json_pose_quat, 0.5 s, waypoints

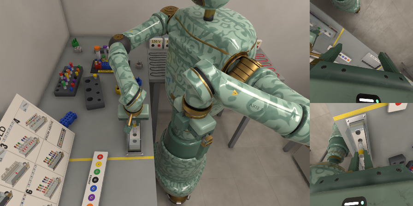R 400 76 141, -12 -22 -97, 89 -45 -1, 15. L 356 330 327, 1 0 -100, 0 100 0, 110. Base. Camera 619 560 805, -38 -59 -72, -87 50 5
{"right": {"position": [0.400, 0.076, 0.141], "rotation": [0.064, 0.843, 0.522, -0.109], "gripper": 0.015}, "left": {"position": [0.356, 0.330, 0.327], "rotation": [0.003, 0.000, 1.000, 0.000], "gripper": 0.110}, "base": [0.000, 0.000, 0.000]}

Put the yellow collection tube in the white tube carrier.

{"right": {"position": [0.399, 0.076, 0.128], "rotation": [0.064, 0.843, 0.523, -0.106], "gripper": 0.012}}
